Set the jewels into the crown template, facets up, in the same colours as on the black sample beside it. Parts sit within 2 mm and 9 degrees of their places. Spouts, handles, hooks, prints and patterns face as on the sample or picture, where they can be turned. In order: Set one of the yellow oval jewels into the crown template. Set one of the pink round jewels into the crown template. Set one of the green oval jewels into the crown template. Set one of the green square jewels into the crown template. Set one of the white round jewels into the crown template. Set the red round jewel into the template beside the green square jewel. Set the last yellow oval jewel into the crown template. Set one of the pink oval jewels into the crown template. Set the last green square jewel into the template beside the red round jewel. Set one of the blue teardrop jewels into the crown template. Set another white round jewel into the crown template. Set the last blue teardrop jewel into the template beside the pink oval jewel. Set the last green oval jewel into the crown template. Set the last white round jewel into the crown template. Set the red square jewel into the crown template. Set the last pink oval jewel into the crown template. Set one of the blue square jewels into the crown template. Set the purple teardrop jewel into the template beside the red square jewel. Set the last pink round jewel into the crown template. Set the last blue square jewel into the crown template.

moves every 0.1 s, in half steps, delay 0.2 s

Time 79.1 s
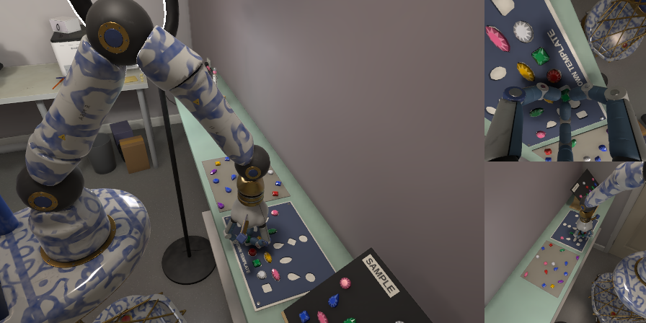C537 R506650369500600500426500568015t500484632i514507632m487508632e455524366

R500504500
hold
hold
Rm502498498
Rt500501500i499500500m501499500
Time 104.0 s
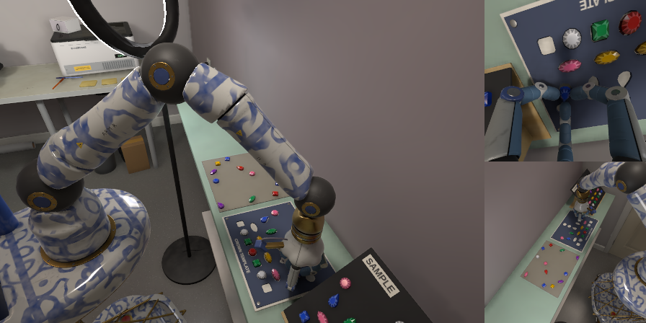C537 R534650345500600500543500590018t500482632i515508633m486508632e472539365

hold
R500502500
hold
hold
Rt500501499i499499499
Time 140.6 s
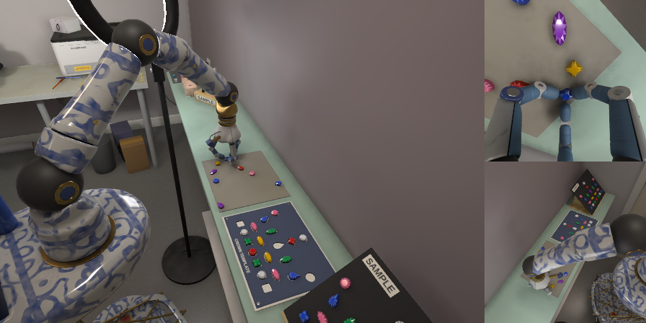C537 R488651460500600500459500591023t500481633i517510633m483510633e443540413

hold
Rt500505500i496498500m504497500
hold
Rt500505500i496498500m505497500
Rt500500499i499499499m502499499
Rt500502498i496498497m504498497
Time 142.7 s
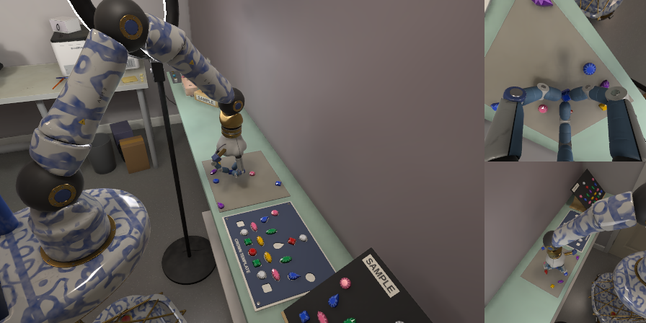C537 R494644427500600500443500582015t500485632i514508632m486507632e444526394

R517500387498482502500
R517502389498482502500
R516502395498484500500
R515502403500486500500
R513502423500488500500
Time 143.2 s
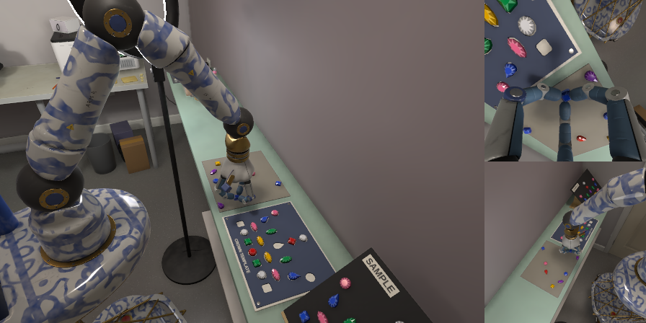C537 R499644397500600500430500572015t500485632i514508632m486507632e447521379

R511502445498490500500
R505502470
R502502488
hold
hold
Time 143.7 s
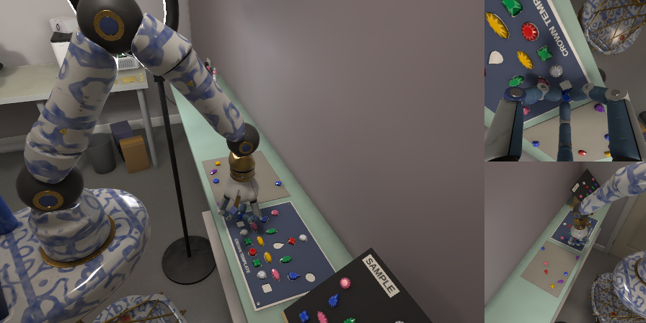C537 R501645384500600500425500567015t500485632i514508632m486507632e449521373

hold
R500508500
R498518500
R500522500
R500520500i497497498
R500516500
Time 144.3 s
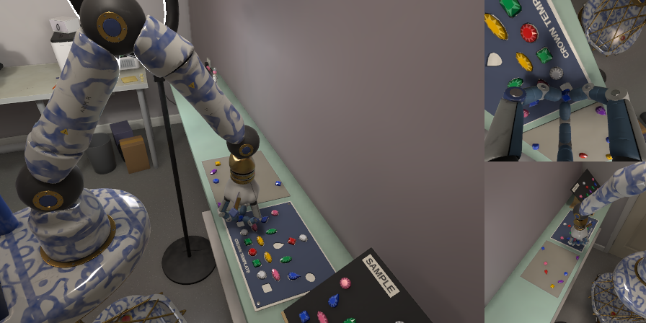C537 R501647384500600500426500567015t500485632i514508632m486507632e451522374

R500512500
R500508500
R500504500t500502498
R500502500
hold
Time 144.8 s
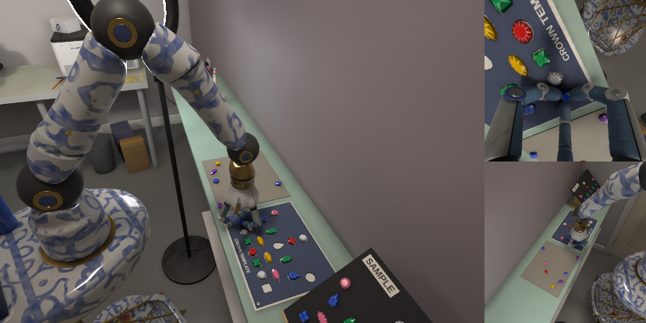C537 R501651384500600500426500567015t500485632i514508632m487507632e453523374

hold
Rt500502499i498498499m503499498
Rt500501500i499499500m501500500
Rt500499500i501500500m499500500
Rt500498500i501501500m498501500
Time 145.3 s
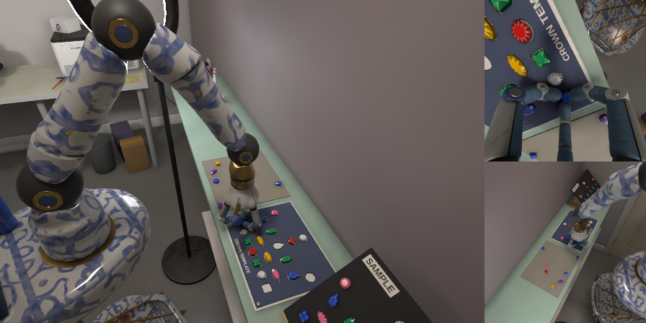C537 R501651384500600500426500567015t500484632i514508632m487507632e453523374

Rt500497500i502502500
Rm497502500
Rt500498500
hold
R500498500
R498488500
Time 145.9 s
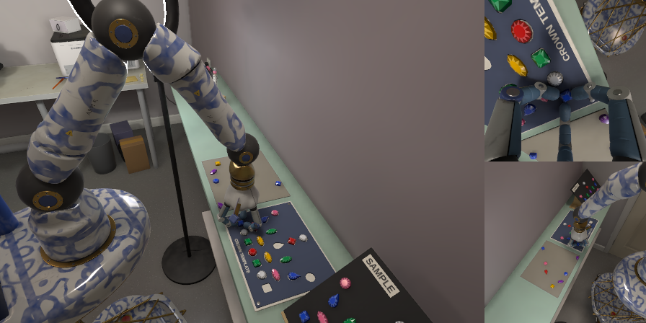C537 R501651384500600500426500567022t500481632i516509632m483509632e453523374

R495478503500502500500
R483476517500506500500m500500501
R467480537500512500500
R449488558500518500500e460486530
R439492569500522500500t500500501e457488535
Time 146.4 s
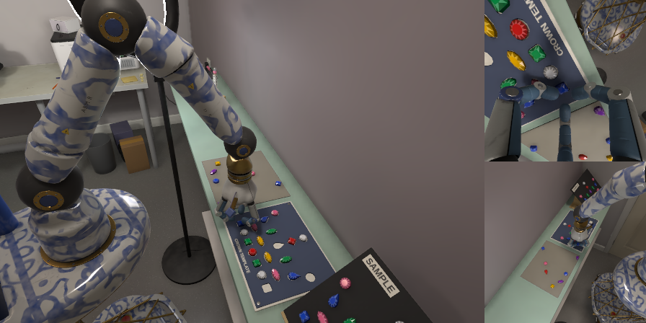C537 R498646388500600500429500570023t500481632i516509632m483509633e448520375

R445498560500520502500e467492529
R463502540500514502500
R482504519
R495502507502502500500
hold
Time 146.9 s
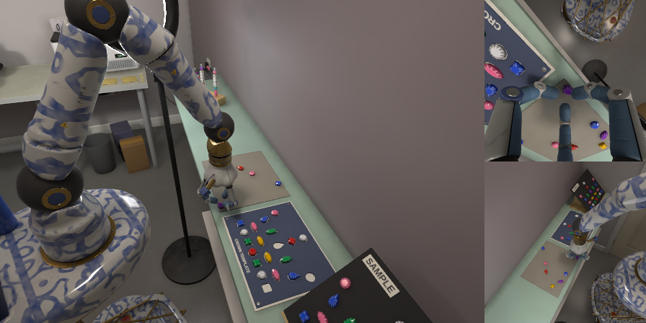C537 R486646401500600499439500580023t500481633i516509632m483509633e441519382

hold
R500510500500500500500
R500520500
R500522498
R500518498
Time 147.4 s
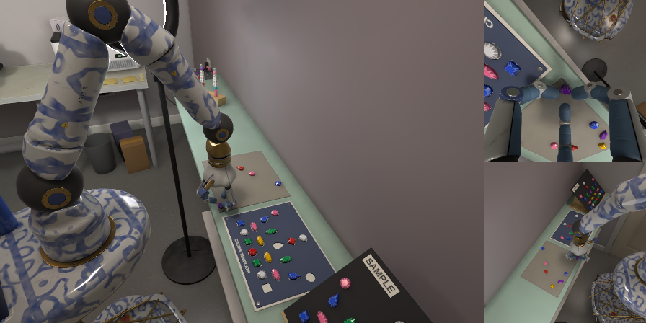C537 R486648401500600500440500580023t500481633i516509632m483509633e442520382

R500514500
R500510500
hold
hold
R500500500
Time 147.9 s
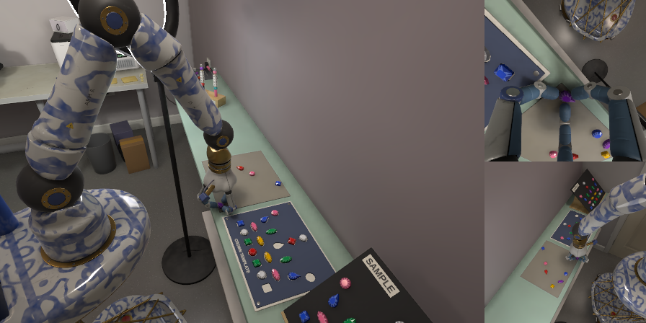C537 R486652401500600500440500580023t500481633i516509632m483509633e444521384

hold
Rt500503500i498499501m503499500
Rt500505500i496498501m505498500
Rt500505500i496498500m505497500
Rt500505500i495497500m505497500
Rt500500499i498499499m501499499
Rt500501498i496498497m504498497
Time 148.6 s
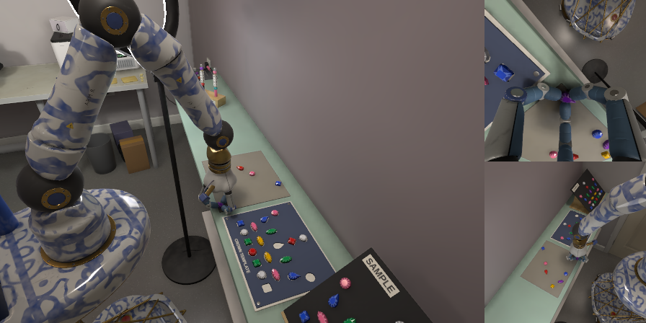C537 R486652401500600500440500580014t500485633i513508633m487508634e444521384

Rt500502497i495497496m505497496
hold
R500500500
R500490500
R502480498500502500500
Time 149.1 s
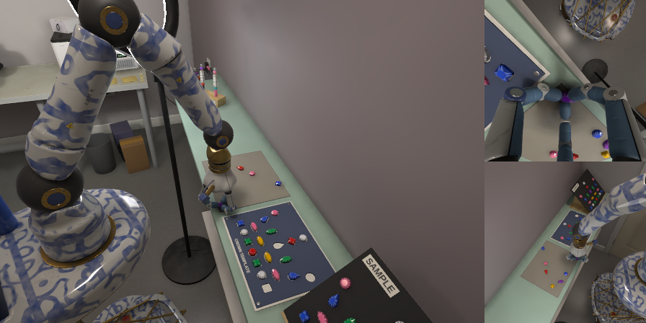C537 R486651401500600500440500580013t500485632i513507633m487507633e444521383

R510476491500512500500
R517476483500526500500
R529480474500542500500
R538484468500554500500
R543490461498562500500
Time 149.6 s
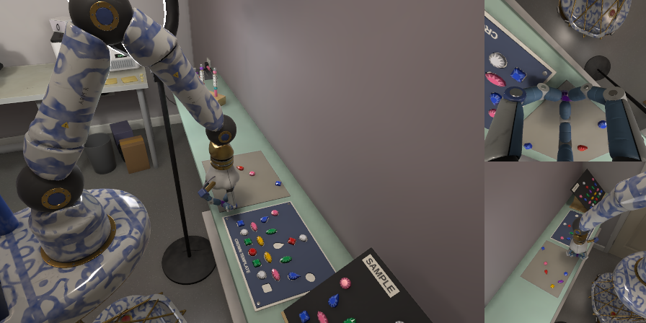C537 R491646397500600500460500592013t500485632i512507632m488507633e442519381

R548492457498566500500
R548494456500568500500
R551496454500570500500
R551496454498570498500e523516510
R548498456498568498500e524520514
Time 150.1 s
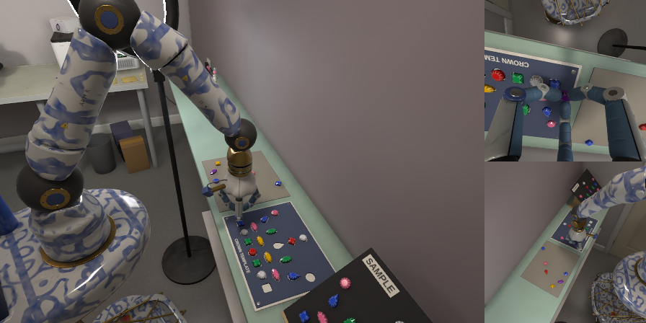C537 R502644386499600500514500599013t500485632i512507632m488507633e447522381

R548500457500568498500
R550500456500570500500
R551502454498570500500
R548502456498568498500
R544502459500562498500
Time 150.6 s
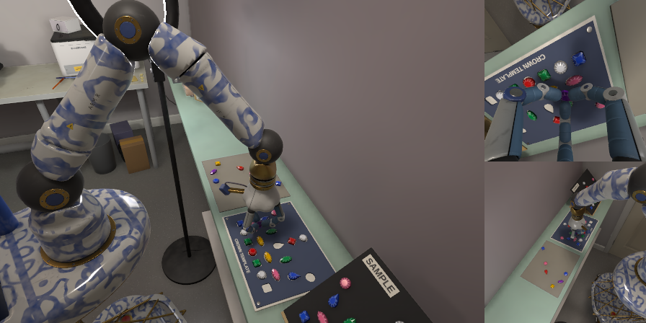C537 R516644374499600500571500571013t500485632i512507632m488507633e455528383

R538502466500554498500
R529502474498540500500
R519502483498528500500
R510502490500514498500
hold
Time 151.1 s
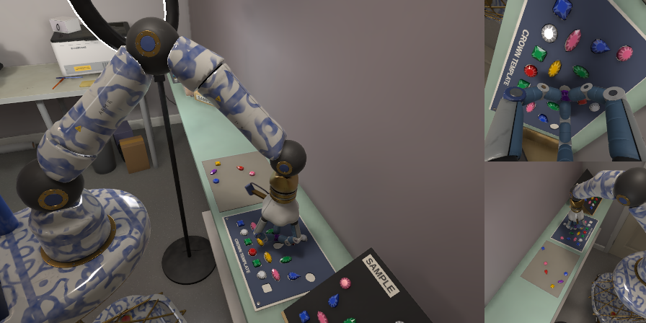C537 R525645366500600500595500532013t500485632i512507632m488507633e461534384

hold
hold
hold
R500510500
R500520500500502500500
R500522500
